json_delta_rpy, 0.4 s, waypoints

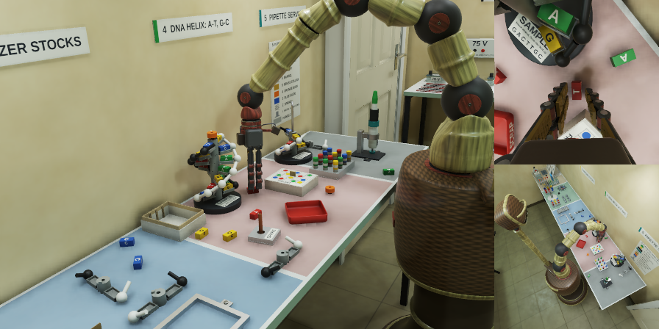R 645 -13 39, -1 11 -99, 46 -88 -10, 32. Base. Camera 322 1284 603, 24 -91 -35, -97 -23 -5

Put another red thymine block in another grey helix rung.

{"arm": {"position": {"x": -0.8, "y": 0.0, "z": -8.7}, "rotation": {"roll": 0.0, "pitch": 0.0, "yaw": -0.1}}, "base": {"forward": -0.1, "left": 0.0, "turn_left": 0.0}}
